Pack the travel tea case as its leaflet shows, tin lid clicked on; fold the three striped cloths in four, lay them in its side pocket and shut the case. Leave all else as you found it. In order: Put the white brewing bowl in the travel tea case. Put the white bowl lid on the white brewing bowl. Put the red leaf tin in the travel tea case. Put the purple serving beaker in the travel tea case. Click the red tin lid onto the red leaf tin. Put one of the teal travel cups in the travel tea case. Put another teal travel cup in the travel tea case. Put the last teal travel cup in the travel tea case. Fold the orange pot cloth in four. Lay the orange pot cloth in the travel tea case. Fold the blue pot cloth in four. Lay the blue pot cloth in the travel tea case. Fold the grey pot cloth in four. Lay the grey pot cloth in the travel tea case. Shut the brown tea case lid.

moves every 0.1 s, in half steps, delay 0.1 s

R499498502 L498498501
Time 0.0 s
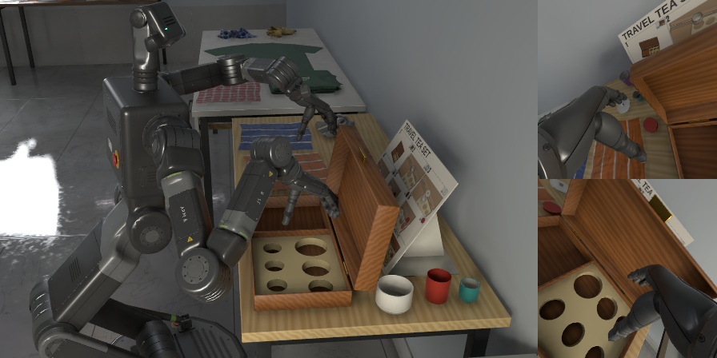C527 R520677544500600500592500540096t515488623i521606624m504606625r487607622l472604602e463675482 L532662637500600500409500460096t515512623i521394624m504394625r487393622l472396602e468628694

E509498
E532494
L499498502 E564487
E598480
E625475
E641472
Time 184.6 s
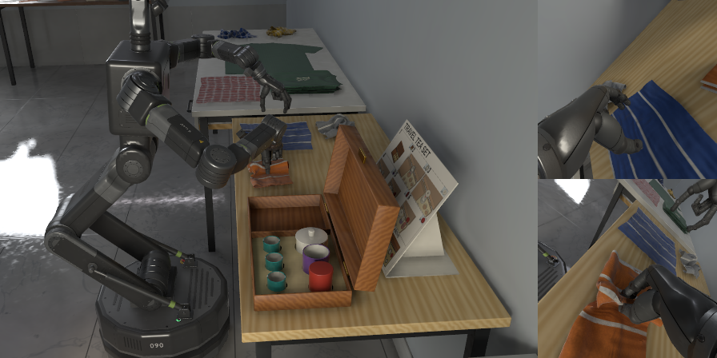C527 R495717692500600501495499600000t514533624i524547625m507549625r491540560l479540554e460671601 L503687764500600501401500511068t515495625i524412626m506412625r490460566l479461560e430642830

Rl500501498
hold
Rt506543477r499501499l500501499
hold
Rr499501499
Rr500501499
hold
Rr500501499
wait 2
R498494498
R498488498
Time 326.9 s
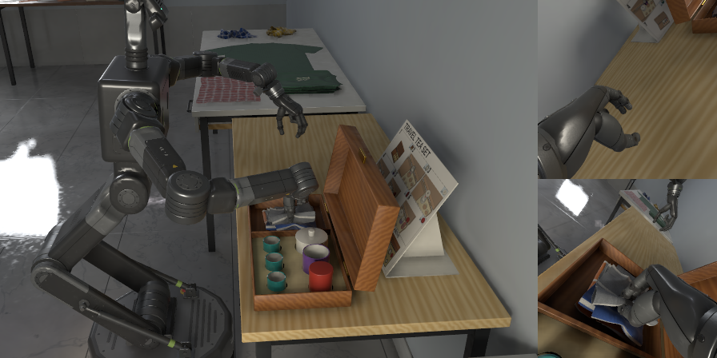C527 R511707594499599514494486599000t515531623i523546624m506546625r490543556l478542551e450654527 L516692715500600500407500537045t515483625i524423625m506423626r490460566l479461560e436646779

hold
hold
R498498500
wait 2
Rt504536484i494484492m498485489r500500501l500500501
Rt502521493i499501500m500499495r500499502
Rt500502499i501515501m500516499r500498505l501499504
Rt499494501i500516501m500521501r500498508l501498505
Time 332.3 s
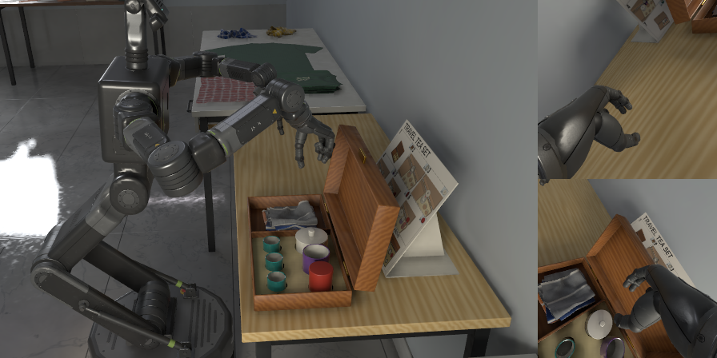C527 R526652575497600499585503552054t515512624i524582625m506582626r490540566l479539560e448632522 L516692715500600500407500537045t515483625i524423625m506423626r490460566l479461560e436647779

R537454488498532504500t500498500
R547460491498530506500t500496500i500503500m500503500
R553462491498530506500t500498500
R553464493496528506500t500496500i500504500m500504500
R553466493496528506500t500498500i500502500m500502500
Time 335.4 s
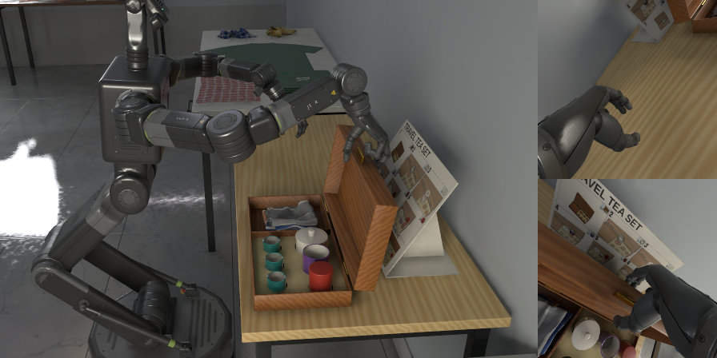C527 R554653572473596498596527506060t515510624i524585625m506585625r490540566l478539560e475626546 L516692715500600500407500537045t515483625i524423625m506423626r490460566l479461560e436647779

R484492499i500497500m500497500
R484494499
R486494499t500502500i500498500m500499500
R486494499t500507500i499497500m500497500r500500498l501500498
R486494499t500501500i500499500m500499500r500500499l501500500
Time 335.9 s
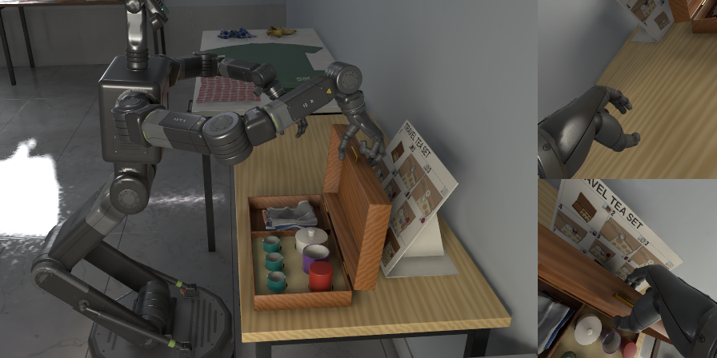C527 R551652572473596498596527506057t515512624i524584625m507584625r490540566l479539560e473626544 L516692715500600500407500537045t515483625i524423625m506423626r490460566l479461560e436647779

R486494499t500499500
R486494499i500498500m500498500r500500501l500500501
R484494499t500499500
R484494499500500502500i500497500
R484494499i500499500
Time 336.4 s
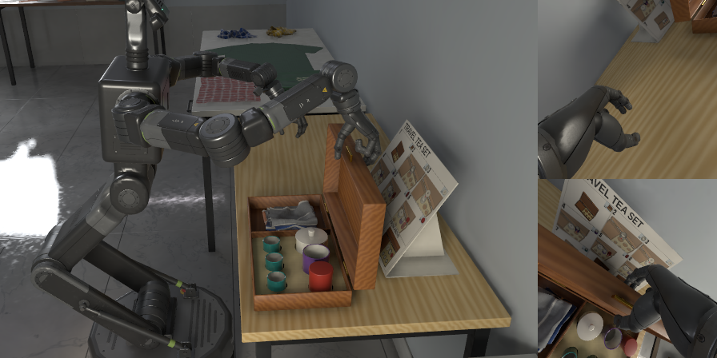C527 R548651572473596498596527506057t515511624i524583625m507583626r490540566l479539560e471626542 L516692715500600500407500537045t515483625i524423625m506423626r490460566l479461560e436647779

R486494499t500504500i500498500m500498500l500500499
R486494499t501508499i499496500m500496499r500500498l500500498
R486494499502500502500t501500500i500498500m500499500r501500500l501500500
R486496499t500499500i500499500m500499500r500500501l500500501
R484496499i500498500m500499500r500500501l500500501
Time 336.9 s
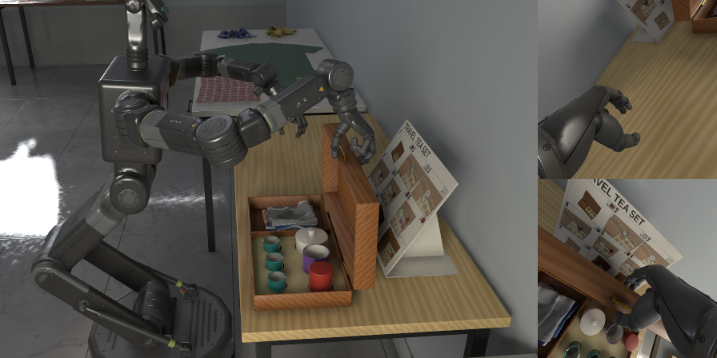C527 R545650571471596499596529507053t515514624i524582625m507582625r490540566l479539559e470626540 L516692715500600500407500537045t515483625i524423625m506423626r490460566l479461560e436647779

R484496499m500498500
R484496499t500501500i500499500m500499500
R486496499500500498500t500505500i500498500m500498500
R486496499t501513499i500494500m500494499r500500497l501500498
R484498499t501521496i499490499m499490498l501500497
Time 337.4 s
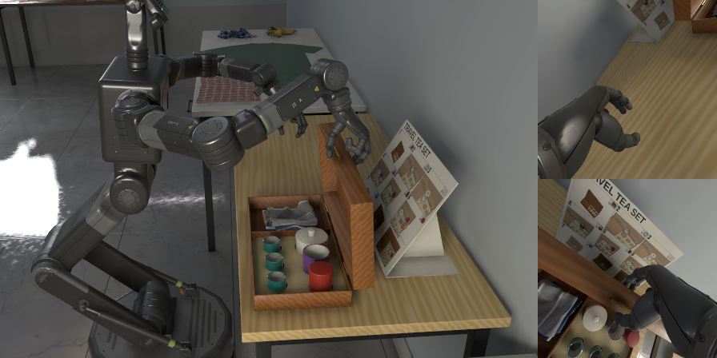C527 R542650571472596498596528506046t516519624i524580626m507580625r490540566l479539559e468627538 L516692715500600500407500537045t515483625i524423625m506423626r490460566l479461560e436647779

R484498499r500500497
R484498499500500498500t499492501i500499500m500499501r500500502l500500502
R484498499t499490501r500500502l500500502
R484498499500500498500t499490501i500498500r500500502
R484498501500500498500t500496500m500499500r500500501
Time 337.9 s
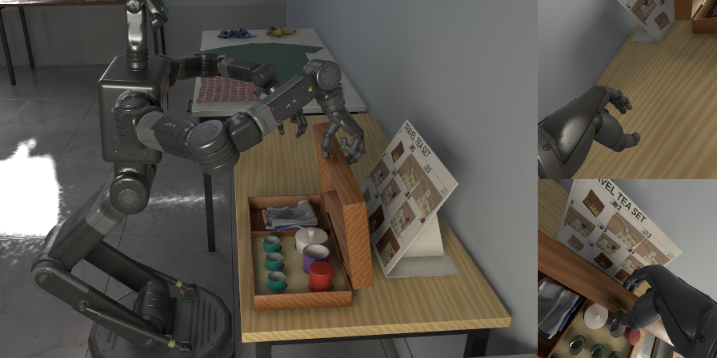C527 R539650571474596499596526506047t515515625i524578626m506578626r490540565l479539559e465628535 L516692715500600500407500537045t515483625i524423625m506423626r490460566l479461560e436647779

R484500499500500496500t501500500i500499500
R486500499500500496500t500502500m500499499
R488500499500500496500t500502500
R490498499
hold
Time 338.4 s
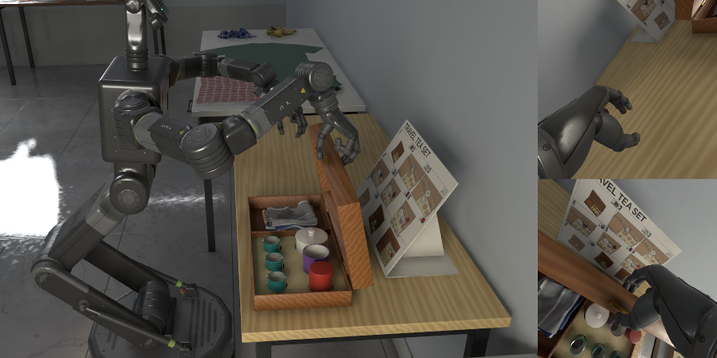C527 R536650571477597499597523506046t515516625i524577626m506577625r490540566l479539559e462629533 L516692715500600500407500537045t515483625i524423625m506423626r490460566l479461560e436647779

hold
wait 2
R492498502500500496500
R484498501498500494500m500501500
R478500499498500492500
R474500498501500490500t500499500i500500499
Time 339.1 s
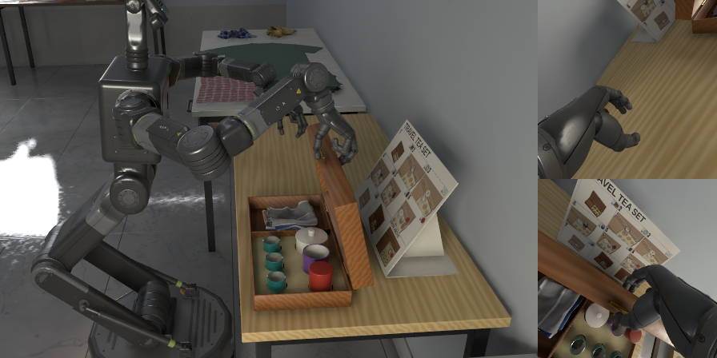C527 R534650571480598498598520506047t515516625i524577626m506578625r490540566l479539559e460629530 L516692715500600500407500537045t515483625i524423625m506423626r490460566l479461560e436647779

R470502498503500490500
R468504498501500490500e464504474
R468504498501500488500e458502471
R466504498501500486500i500500501
R466506498501500486500i500501501
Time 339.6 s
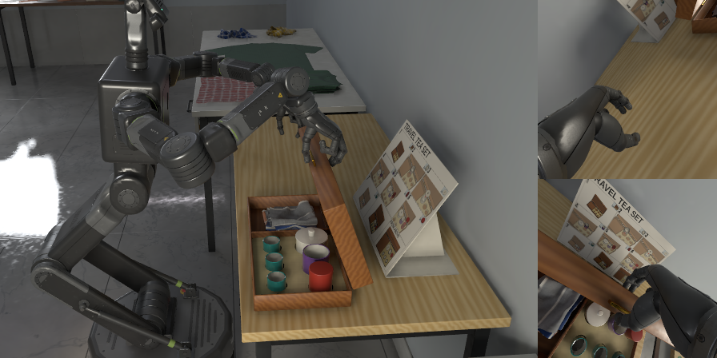C527 R527652570491600499599509506048t515515625i524578625m506578625r490540566l479539559e450631524 L516692715500600500407500537045t515483625i524423625m506423626r490460566l479461560e436647779

R468506498501500488500
R470506498501500488500
R472506498503500488500
R476506499503500490500
R480504499500500492500
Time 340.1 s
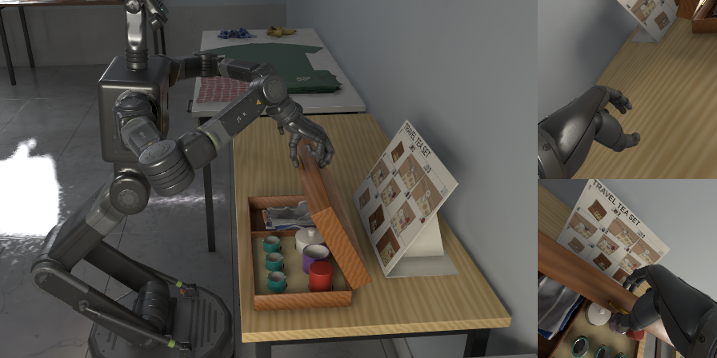C527 R521654570501600500600499506048t515515625i524579626m506578625r490540566l479539559e440632519 L516692715500600500407500537045t515483625i524423625m506423626r490460566l479461560e436647779

hold
hold
hold
hold
R498498502
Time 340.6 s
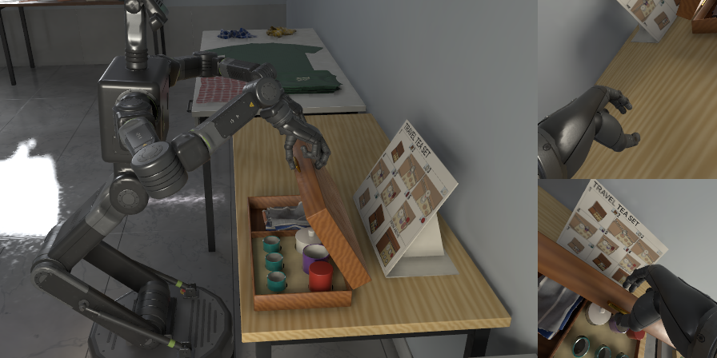C527 R520654570503600500600497506049t515515625i524579626m506578625r490540566l479539559e439633518 L516692715500600500407500537045t515483625i524423625m506423626r490460566l479461560e436647779

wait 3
R500498500
hold
R502498500 B499500500
R504498500 B498500500
R504498500t500501500 B497500500
R504498500 B496500500
R506498500 B496500500
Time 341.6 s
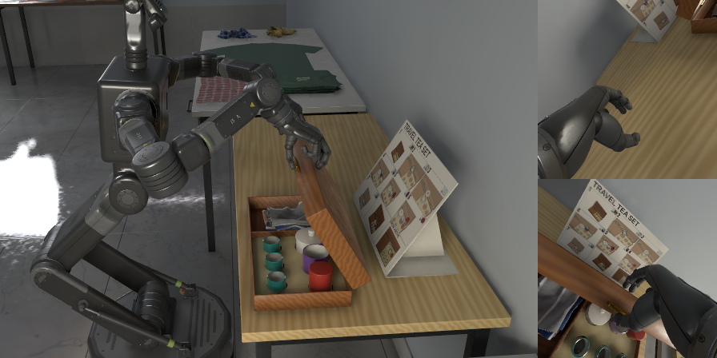C527 R520654570503600500600497506049t515514625i524579626m506578625r490540566l479539559e438633518 L515692715500600500407500537045t515483625i524423625m506423626r490460566l479461560e435647779

R508496502 B495500500
R510498503 B495500500
R512498503 B494500500
R512498501 B494500500
R514496501 B493500500
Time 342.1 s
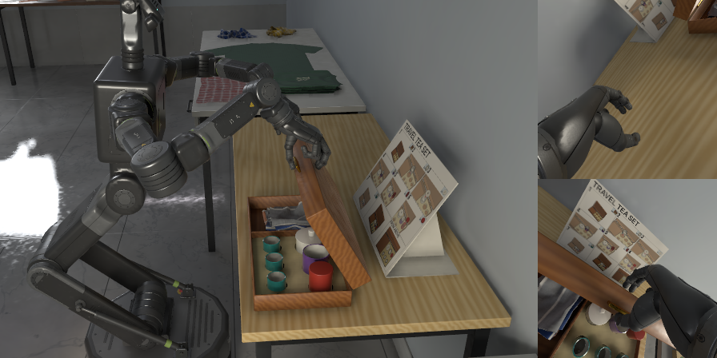C527 R520654570503600500600497506049t515514625i524579626m506578625r490540566l479539559e438633519 L512692715500600500407500537045t515483625i524423625m506423626r490460566l479461560e432647778

R514496501 B493500500
R516498501t500502499 B492500500
R516498501 B491500500
R518498501 B491500500
R518496501 B490500500
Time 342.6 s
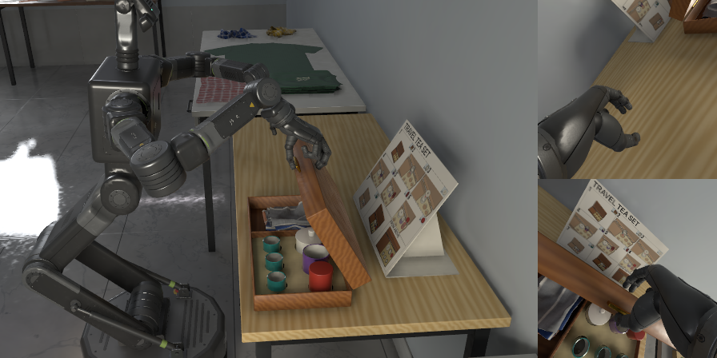C527 R520654570503600500600497506049t515515624i524579626m506578625r490540566l479539559e437633520 L508692715500600500407500537045t515483625i524423625m506423626r490460566l479461560e428647778

R518496503 B490500500
R520498503t500502500 B490500500
R520496503 B490500500
R522498501t500501501 B489500500
R522498501 B489500500
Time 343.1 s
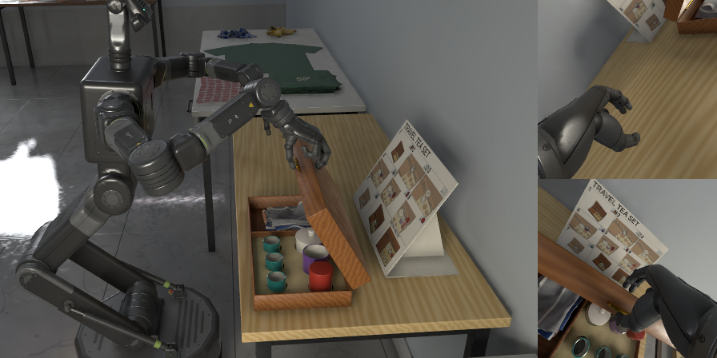C527 R520654570503600500600497506048t515515624i524579626m506578625r490540566l479539559e436633522 L503692714500600500407500537045t515483625i524423625m506423626r490460566l479461560e423647778

R522498501 B489500500
R522498503 B489500500
R522498501 B489500500
R522498501t501502500 B488500500
R522496501 B488500500
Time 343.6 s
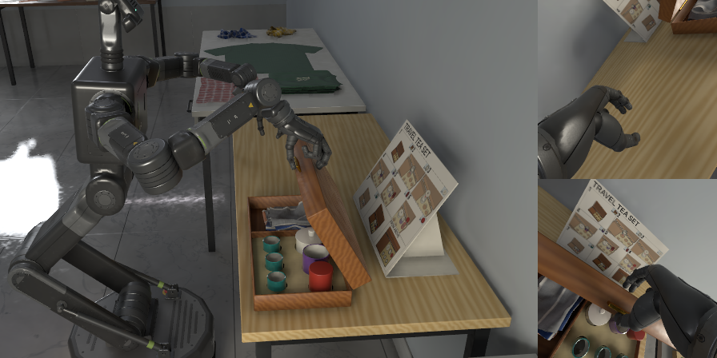C527 R520654570503600500600497506049t515515625i524579626m506578625r490540566l479539559e434633525 L497692714500600500407500537045t515483625i524423625m506423626r490460566l479461560e417647778

R522496501 B488500500
R522496501t500502500 B489500500
R524498501 B489500500
R524498503t500502499e517492513 B489500500
R522498503 B489500500
